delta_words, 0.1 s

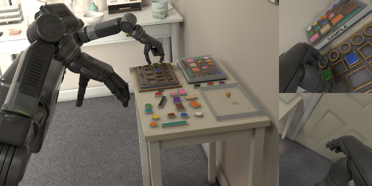R -130 421 837, 0 100 0, 100 0 2, 96, tips 15 -12 123, 21 106 124, 4 106 125, -13 107 122, -28 104 102. L 22 635 1635, 2 100 0, -99 2 -11, 22, tips 15 -22 125, 15 -73 125, 6 -44 71, -10 -41 64, -21 -38 57. Base. Camera 684, -4 44 90, 100 8 0

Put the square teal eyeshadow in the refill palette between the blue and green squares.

R right 0 tipaway 0 L left 5 up 5 near 52 ccw 1 open 1t500501500i500500500m500500502r500500502l500500501 B500500500
